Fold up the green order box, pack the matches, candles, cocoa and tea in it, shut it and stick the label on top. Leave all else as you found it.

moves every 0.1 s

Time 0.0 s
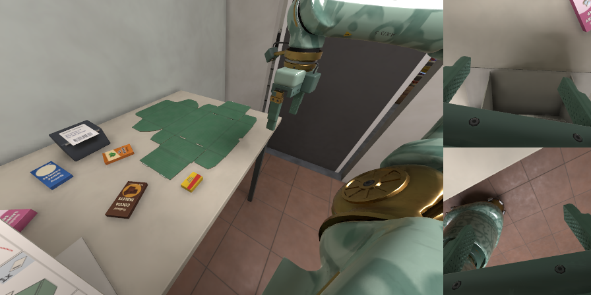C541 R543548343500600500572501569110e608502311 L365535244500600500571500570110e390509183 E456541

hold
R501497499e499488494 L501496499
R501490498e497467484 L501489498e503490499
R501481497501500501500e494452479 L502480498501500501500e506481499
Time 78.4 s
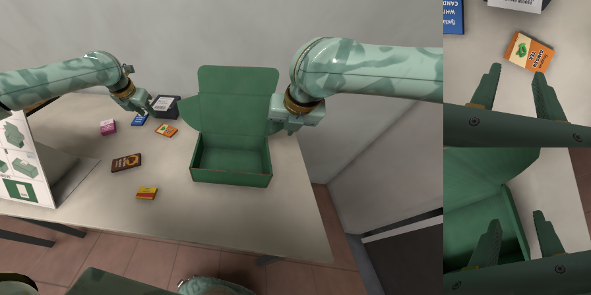C548 R544569336508593536598500480040e602514280 L427584377508593536598500479040e384530294 E512548

B519500470
R500499499 B519500470
B517500473
B514500478
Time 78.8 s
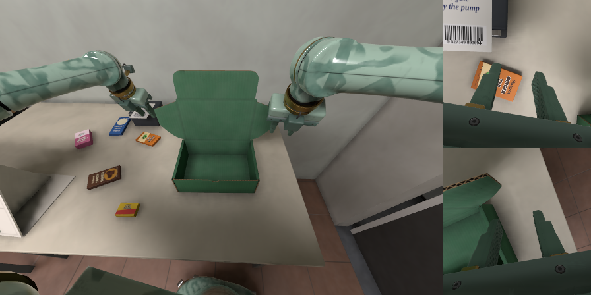C548 R544569336508593536598500480040e603514280 L427584377508593536598500479040e384530295 E512548

B510500484
B506500490
hold
hold
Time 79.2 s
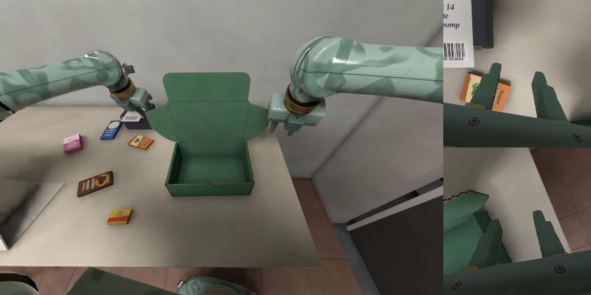C548 R544569336508593536598500480040e603514280 L427584377507593536598500479040e385530296 E512548

hold
hold
hold
R502494488499496499500 L487498499500499500500
R504488475498491499500 L472497499500498500507
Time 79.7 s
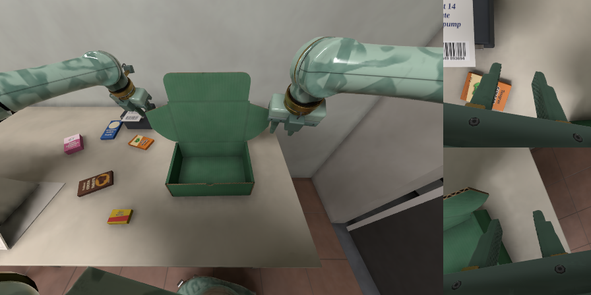C548 R544568335507593536598499482040e604513279 L426584377507593536598500480040e384530296 E512548

R506483466497487498500 L459496498501496499500
R508482462496484498500 L453496498501494498515
R508481460495484498500 L450497499501492498500
R509481459495484498500 L449498499501490499513
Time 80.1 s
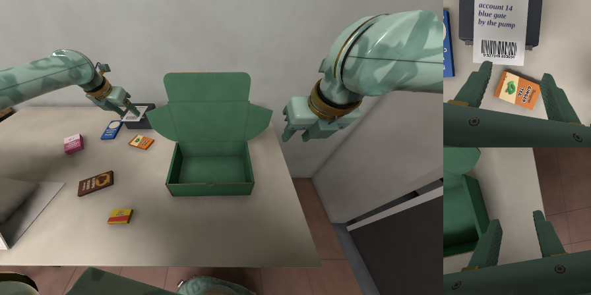C548 R548561320503595532600496503040e612509271 L407583376507593537599498488061e378531288 E512548

R509480459496483498500 L450501500501490500500
R510482460496484498500 L449505501501490501505
R506488474497490498500 L451511502501491501500
L453517504502492502500
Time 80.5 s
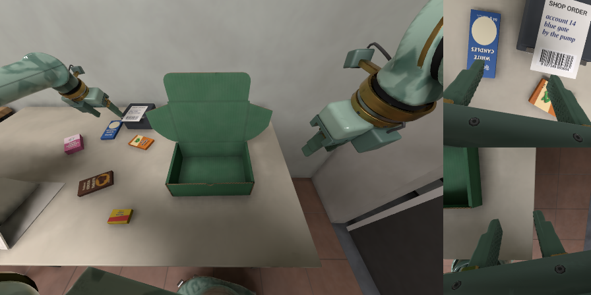C548 R551554306499596528597494523040e619506262 L386585377501592539600498502079e375533284 E512548

L461528508502493502500
R500500500 L472533509501495502500e505506507
L486522506501497501500e504503506
L495507503
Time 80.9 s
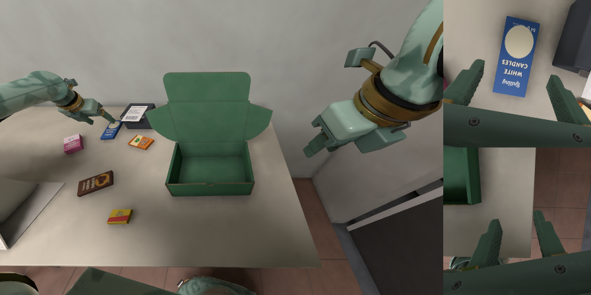C548 R551554305499596527597494524040e619506262 L373595379496591540600500510079e376535286 E512548

hold
hold
hold
hold
L502510501
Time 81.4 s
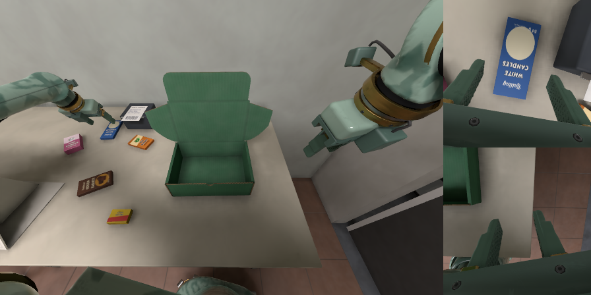C548 R551554305499596528597494523040e619506262 L373596380496591541600500510079e376535286 E512548

L502521503
L500529506499499500500
L498528508
L500520507
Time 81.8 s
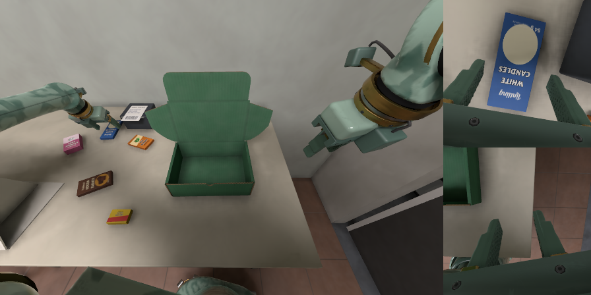C548 R551554305500596527597494523040e619506262 L373606382496592540599500511079e380538290 E512548

L501513505501500500500
L500506503
hold
hold
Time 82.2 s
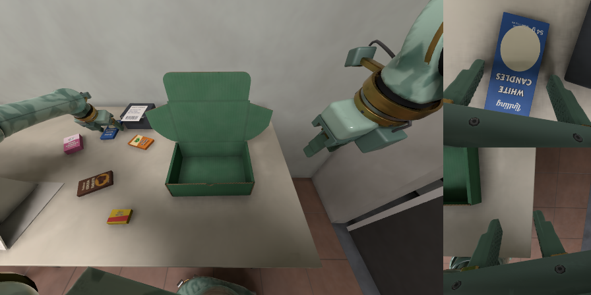C548 R551554305500596527597494523040e619506262 L373610384496591541599500511079e381540292 E512548

L500499499500500500472
hold
hold
hold
L500498500
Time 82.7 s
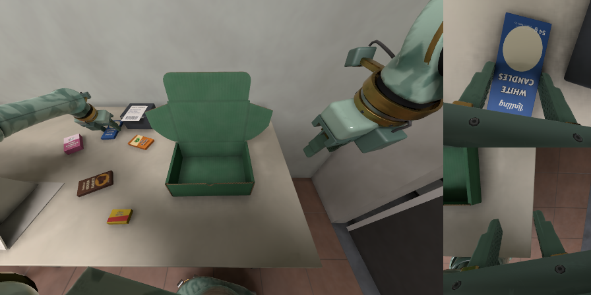C548 R551554305500596527597494523040e619506262 L373609383496591541599500511055e381540292 E512548

L500492500500500500495
L500484500
L500476499
L500474499
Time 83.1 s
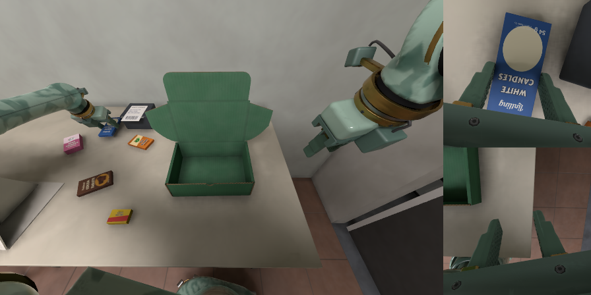C548 R551554305500596527597494523040e619506262 L373604383496591541599500511055e380538291 E512548

L500482499
hold
L500499500
hold
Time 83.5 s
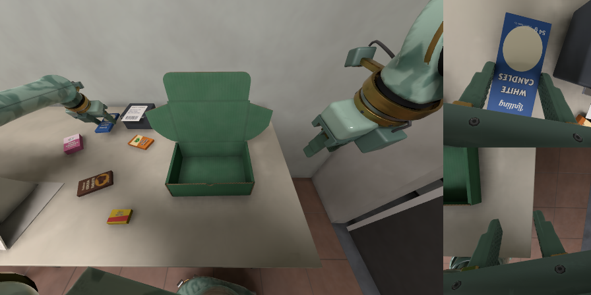C548 R551554305500596527597494523040e619506262 L373599383496591540599500511055e380537290 E512548

L500496499
L500483496
L501468493499500501500
L508456488496500501500e495483492
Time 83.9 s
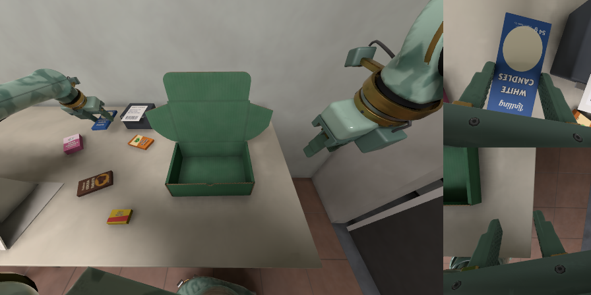C548 R551554305500596527597494523040e619506262 L373593382495592540599500511055e378535288 E512548

L516453482494501502500
L528459476490501503500
L537471470487501504500
L543482467486501504500
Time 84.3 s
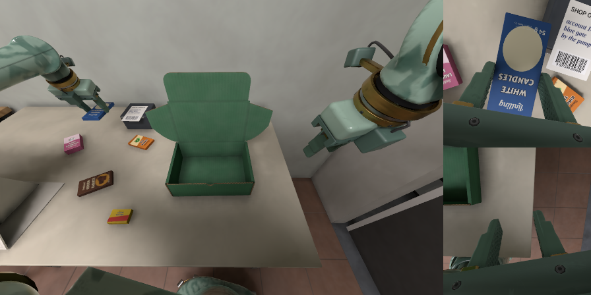C548 R551554305500596527597494523040e619506262 L384577373492596528599506509055e377529287 E512548

L545488464486501504500
L545491460487501503500
L543492459489501502500
L541492458490501502500
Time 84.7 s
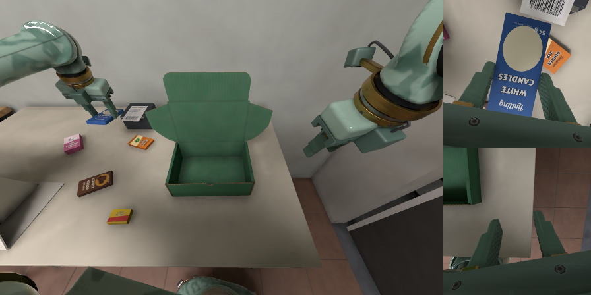C548 R551554305500596527597494523040e619506262 L402573357487598512599512506055e377526287 E512548

L540492456491501501500e501489500
L539491456494501501500
L539490456496501500500
L540491457
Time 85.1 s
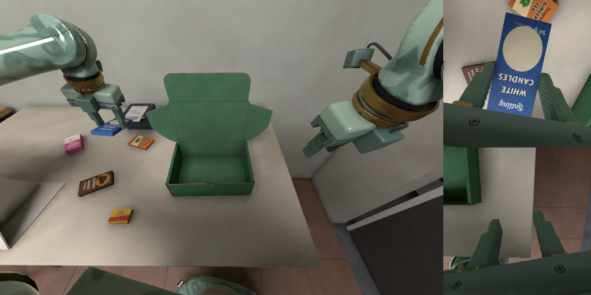C548 R551555305500596528597494523040e619506262 L419569340486599505599514504055e377523286 E512548

L542492458
L543493461501501498500
L545494464504501497500
L549497469506501497500
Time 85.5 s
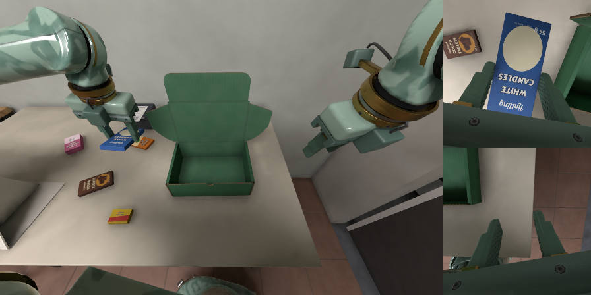C548 R551555305500596527597494523040e619506262 L437566324487599508599512503055e380518288 E512548

L554501476508501496500
L557506486510501495500
L558511495512501495500
L556517504513501495500
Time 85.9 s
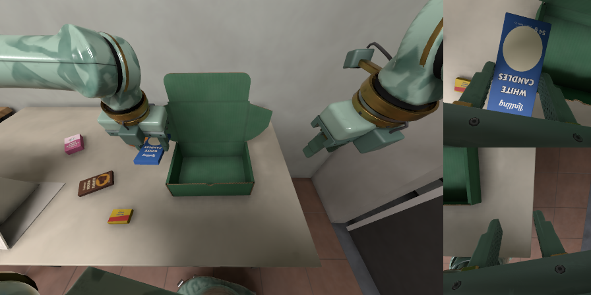C548 R551554305500596527597494523040e619506262 L459568319491597523600508504055e393512300 E512548

L553523510512502494500
L548531513511502494500
L540538513509501495500
L525547509506501497500
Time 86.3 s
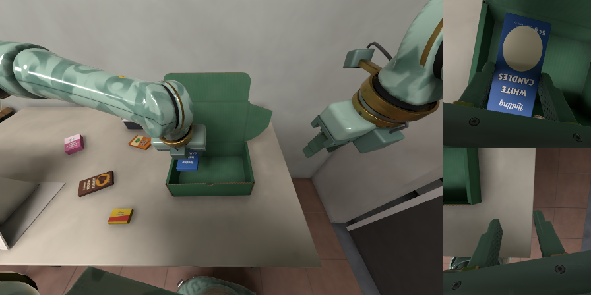C548 R551555305500596527597494523040e619506262 L479581324497592538600501503055e410517313 E512548

L512552504
L504553501501500499500
L501547499
L500538498
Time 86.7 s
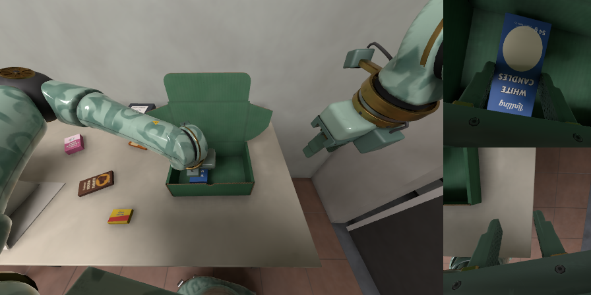C548 R551554305500596528597494523040e619506262 L482602326498591541600501503055e415532316 E512548

L500526498500500499512
L500513499
L500505499
hold
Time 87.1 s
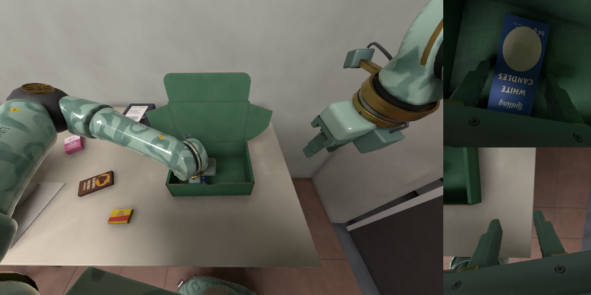C548 R551554305500596528597494523040e619506262 L482609326499591541600500503067e415537317 E512548

hold
hold
L500484499
L499467499
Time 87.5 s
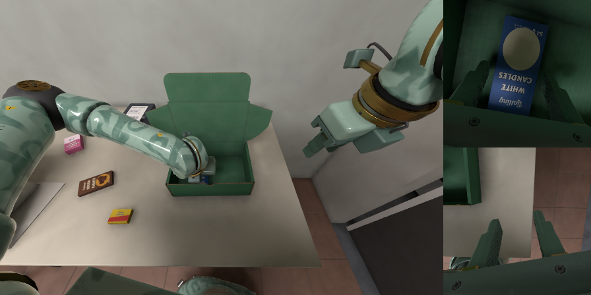C548 R551555305499596527597494523040e619506262 L482605325499591541600499503067e415535316 E512548

L499453500
L496450499499498500500
L485453498496492498500
L471460498494486496503
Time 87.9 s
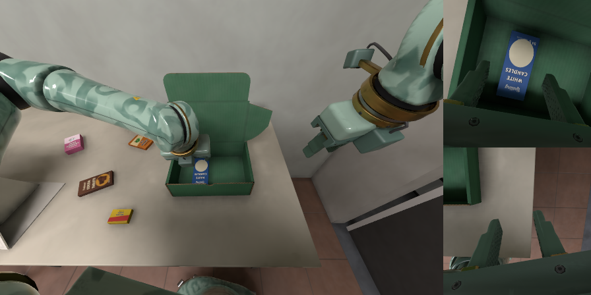C548 R551555305499596527597494523040e619506262 L477585325499593537599497510067e410521314 E512548

L458468499493483495500
L450476500493482495505
L446482502492482496500
L444487505492482496500
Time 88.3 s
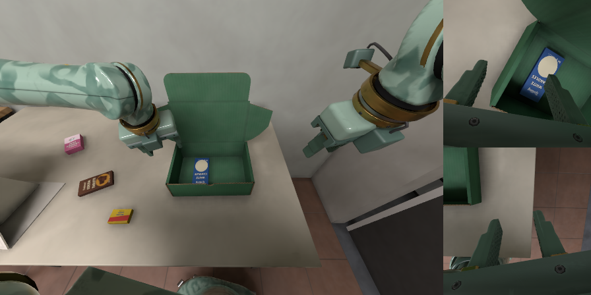C548 R551555305499596528597494524040e619506262 L457575325498596527593492535072e390518300 E512548

L444492509493482497500
L444496513494482497504
L447500517494482497500
L449504521494481497503
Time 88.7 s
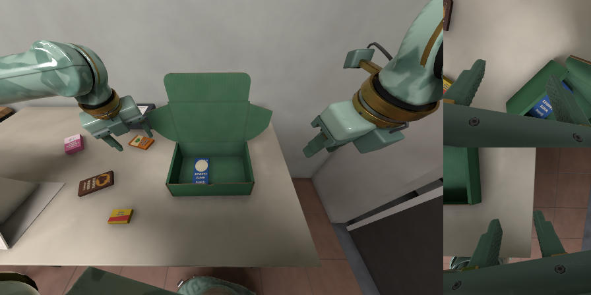C548 R551554305499596528597494523040e619506262 L435574331498598518581491559080e376523284 E512548

L452508526494481498500
L457511530494481498500
L464514536495481498500
L472518541495481498500
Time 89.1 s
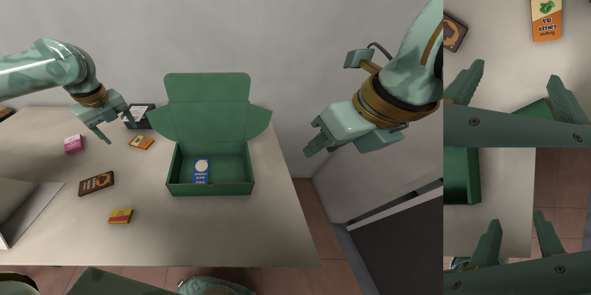C548 R551554305500596528597494523040e619506262 L418579344499600508561494579079e374526282 E512548

L481522544496481498500
L488527545496482498503
L494534541496482499500
L498538533496484500500e526508530
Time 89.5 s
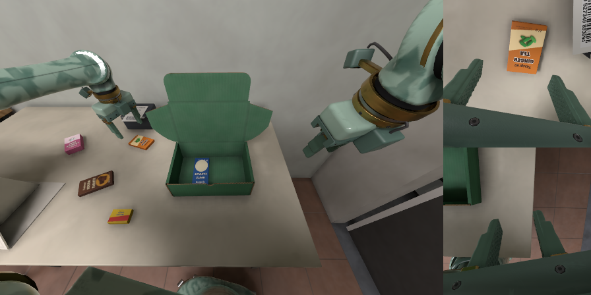C548 R551554305500596528597494523040e619506262 L414591362500600501538499592082e383527295 E512548

L500527519498490500500e517505518
hold
hold
hold
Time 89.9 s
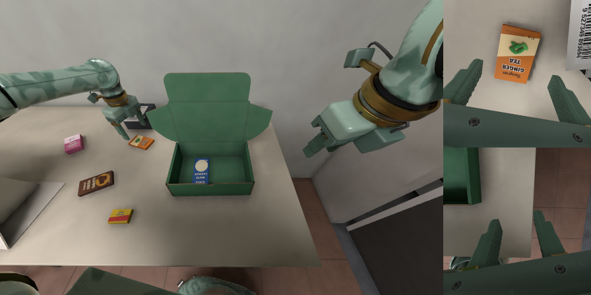C548 R551554305500596528597494523040e619506262 L414596365500600500533500594082e388529299 E512548

L500501500
hold
hold
hold
hold
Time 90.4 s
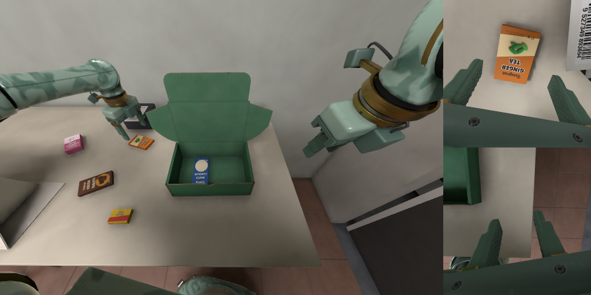C548 R551554305500596527597494523040e619506262 L414596365500600500533500594082e388529299 E512548

L500511499
L501522498500499500500
L501528498
L501527498
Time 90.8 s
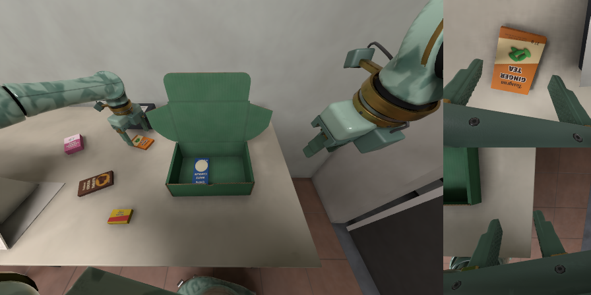C548 R551554305500596527597494523040e619506262 L414605364500600500532500595082e388532300 E512548

L500522498
L500516499
L500508500
hold
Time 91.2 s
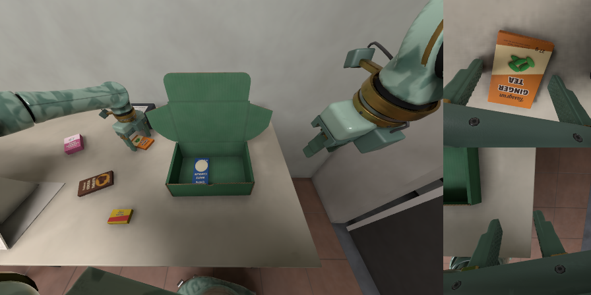C548 R551554305500596527597494523040e619506262 L414611364500600500532500595082e389535301 E512548

hold
L500499499500500500472
hold
hold
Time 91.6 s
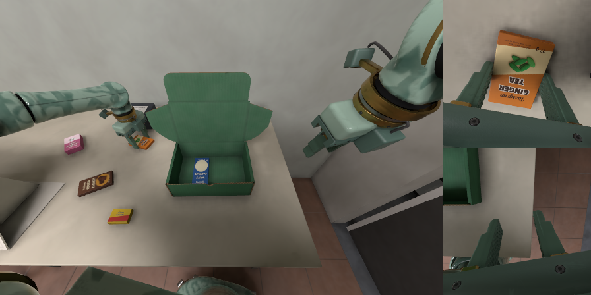C548 R551554305500596527597494523040e619506262 L414611364500600500532500595057e389535301 E512548

L500499500
L500498500
L500491500
L500483499
L500477499
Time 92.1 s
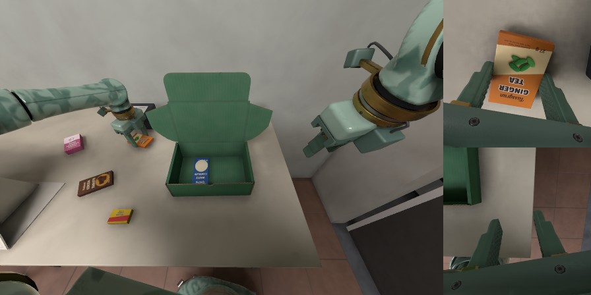C548 R551554305500596527597494523040e619506262 L414608364500600500532500595057e388533300 E512548

L500475499
L500483500
L500493500
hold
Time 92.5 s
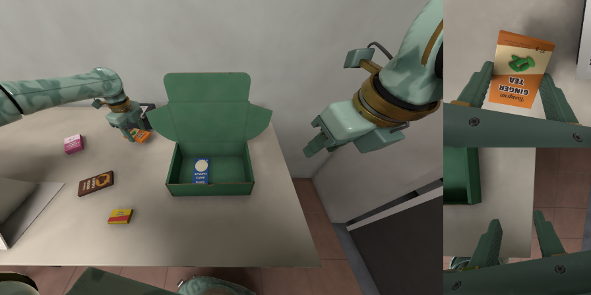C548 R551554305500596528597494523040e619506262 L414601364500600500532500595057e387531299 E512548

hold
L495492486501504500496
L492483473501508499500
L495475462502512498500
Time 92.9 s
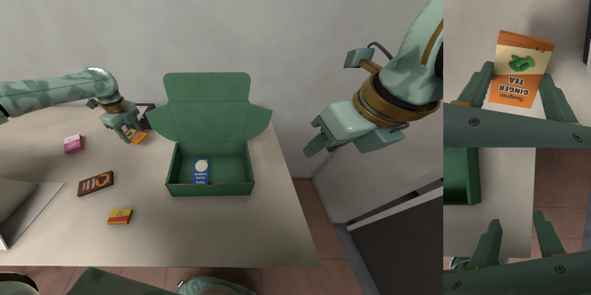C548 R551554305499596527597494523040e619506262 L412598359501600501538499593057e383530294 E512548

L502472457502516497500
L511471457503518497500
L519472460503518497505
L528474462503519497500
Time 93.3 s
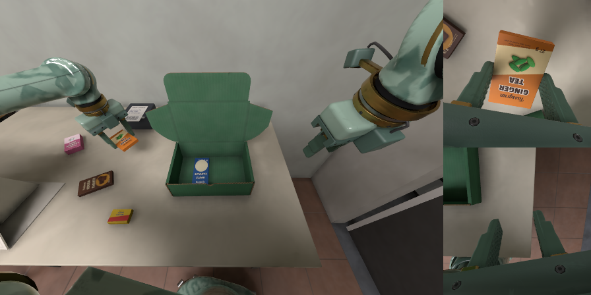C548 R551554305499596527597494523040e619506262 L417586342505600505559492581057e373530280 E512548

L534477465503519498500
L541480468502519499500
L545482471502520500500e505488511
L550486475501520501500
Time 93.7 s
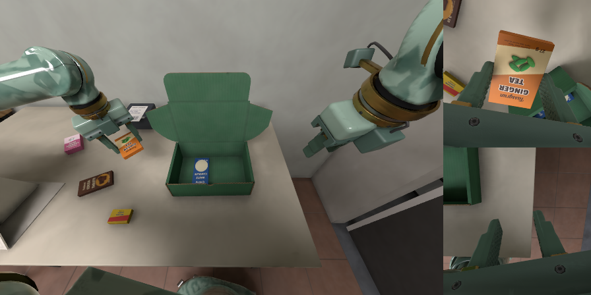C548 R551554305500596527597494523040e619506262 L433578329508599508578488561057e373527279 E512548

L553489478500519501500
L554494483499519502500
L555498488499519503500
L556504495498519504500
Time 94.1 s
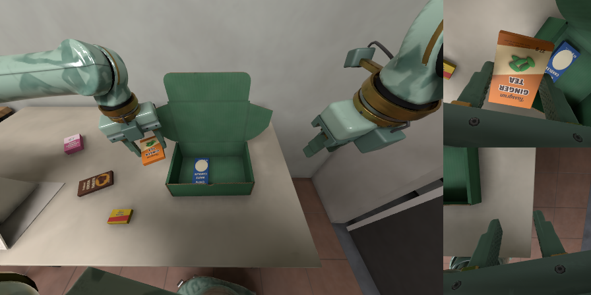C548 R551554305500596527597494523040e619506262 L455575322506600505592492537057e384520294 E512548

L556509501498518504500
L553516505498518503500
L549523507498517502500
L535535507498514502500
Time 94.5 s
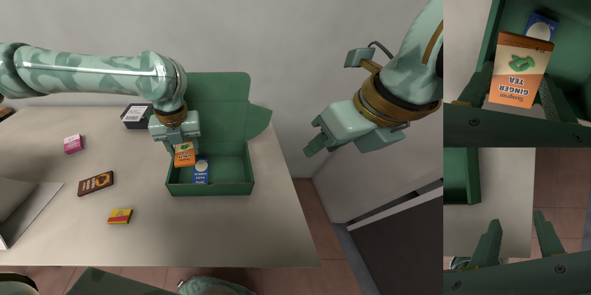C548 R551554305500596527597494523040e619506262 L476581324501600501599499513057e405519311 E512548

L521545505499511501500
L509547502
L503544500500502499500
L501535499
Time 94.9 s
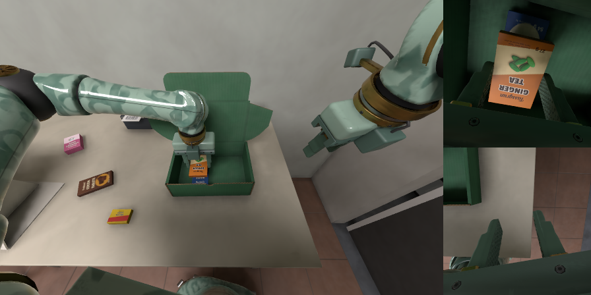C548 R551554305500596528597494523040e619506262 L482600326500600500600500503057e412530315 E512548

L501524499501500499514
L500512499501500500500
hold
hold
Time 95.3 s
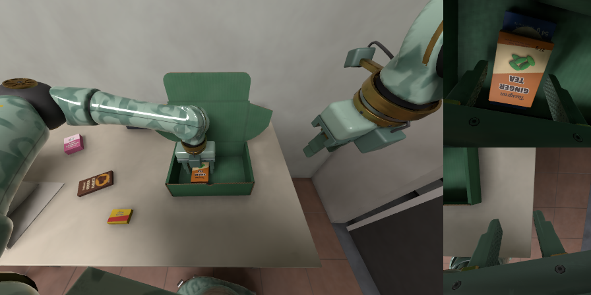C548 R551554305499596527597494523040e619506262 L482607326500600500600500503071e413534316 E512548

L500500500
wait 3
L500484499
L500468499
L499456500500502500500
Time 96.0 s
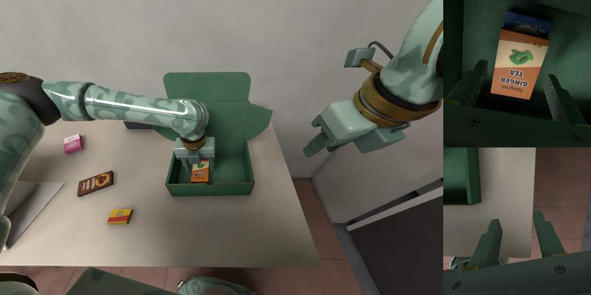C548 R551554305499596527597494523040e619506262 L482600326500600500600500503071e412530315 E512548

L496451499500504500500
L485454500500509500500
L472461500500515500500
L462473501501519500500
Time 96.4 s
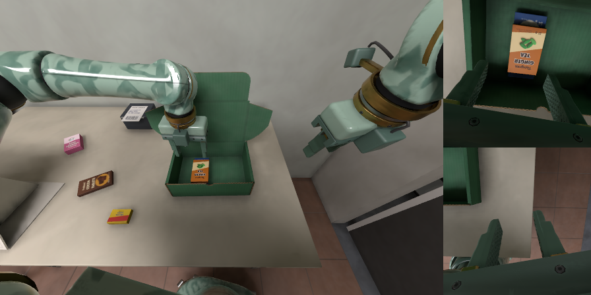C548 R551554305499596527597494523040e619506262 L476582326501600500599499490071e405520311 E512548

L458482501501519501500
L457490502501519501500
L458496503500519501500
L458502504500519501500
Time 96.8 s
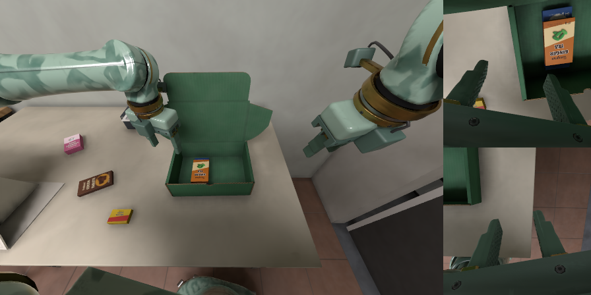C548 R551554305499596527597494523040e619506262 L458577327501600501593499463071e390522301 E512548

L459505504500519501500
L460508505500519501500
L461510506500518502500
L460513507499518502500
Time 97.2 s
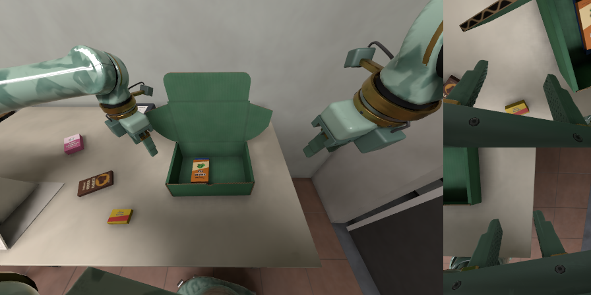C548 R551554305499596528597494523040e619506262 L441580329501600501579500439071e380528291 E512548

L462513507499517501500
L476509505500511501500
hold
L500500500
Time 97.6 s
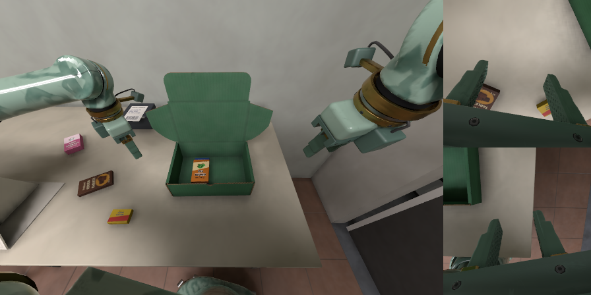C548 R551554305500596528597494523040e619506262 L431584331500600500568500426071e376531285 E512548

L501499499500500500500
hold
B500500501
L500500500 B496501510
